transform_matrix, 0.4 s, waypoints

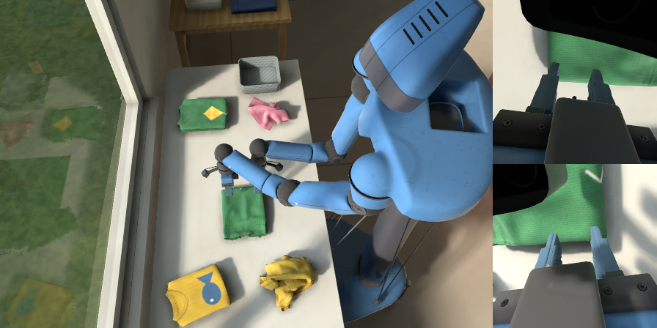R 456 -75 74, 4 19 -98, 21 -96 -18, 40. L 571 -49 72, -4 13 -99, -21 97 14, 40. Base. Camera 276 885 1676, 12 -55 -83, -99 -15 -5
right matrix: 0.978 0.207 0.037 0.456 0.196 -0.961 0.193 -0.075 0.076 -0.182 -0.980 0.074; gripper: 0.040
left matrix: -0.977 -0.212 -0.037 0.571 -0.215 0.968 0.131 -0.049 0.008 0.136 -0.991 0.072; gripper: 0.040
base: 0.000 0.000 0.000

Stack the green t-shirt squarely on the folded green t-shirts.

right matrix: 0.978 0.206 0.036 0.461 0.196 -0.963 0.187 -0.095 0.073 -0.176 -0.982 0.066
left matrix: -0.979 -0.201 -0.034 0.575 -0.204 0.968 0.147 -0.070 0.003 0.151 -0.989 0.065
